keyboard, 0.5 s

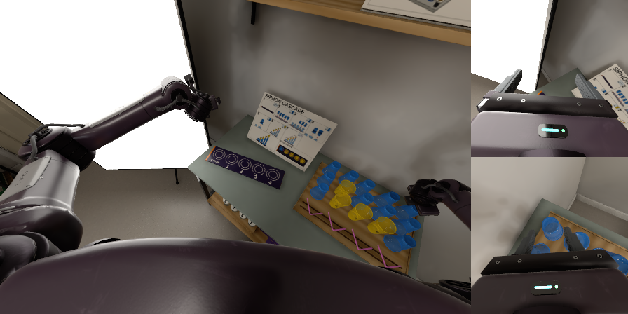R 777 668 206, 63 78 2, -9 9 -99, 60. L -135 419 550, -13 57 81, 96 -14 25, 110. Base. Camera 1563, 0 83 56, 100 0 0

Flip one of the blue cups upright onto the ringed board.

R> d14 f13 s2 k5 q9 l2
